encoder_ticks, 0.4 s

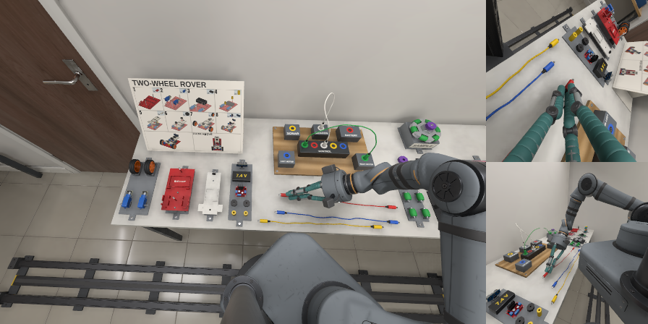R joints 58 -100 59 102 57 58 -84, 276 270 47, -49 54 -69, -50 48 72, 9. Torso joints 767. Base. Camera -18 215 781, 31 34 -89, 74 -68 0
2713,912,2722,3213,2698,2704,1096,9,767,0,0,2048

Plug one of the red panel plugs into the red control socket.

2619,920,2575,3246,2573,2568,1278,0,767,0,0,2048
